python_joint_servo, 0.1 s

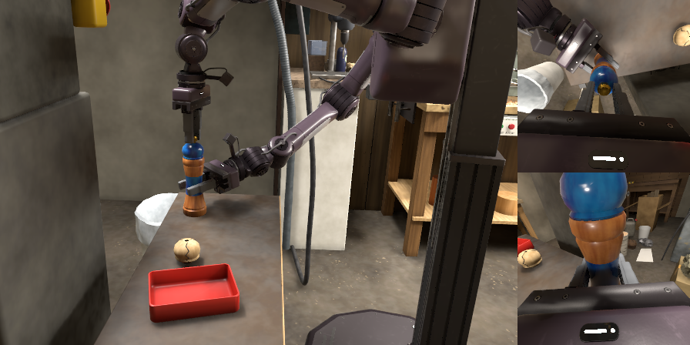R joints 32 12 -77 68 14 3 -141, 553 168 793, 62 76 -17, 78 -63 0, 40. L joints 105 28 -115 85 -74 14 144, 542 154 923, 0 1 -100, 5 100 1, 29. Torso joints 713. Base. Camera 101 1130 1195, 25 -91 -32, -96 -28 3
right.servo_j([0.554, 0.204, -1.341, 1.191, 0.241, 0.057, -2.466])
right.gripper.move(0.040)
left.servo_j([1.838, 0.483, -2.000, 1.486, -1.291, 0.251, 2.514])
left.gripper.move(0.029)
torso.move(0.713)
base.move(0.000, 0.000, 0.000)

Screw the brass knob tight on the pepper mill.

right.servo_j([0.554, 0.205, -1.342, 1.194, 0.241, 0.055, -2.466])
right.gripper.move(0.030)
left.servo_j([1.838, 0.483, -2.000, 1.487, -1.290, 0.251, 2.512])
left.gripper.move(0.000)
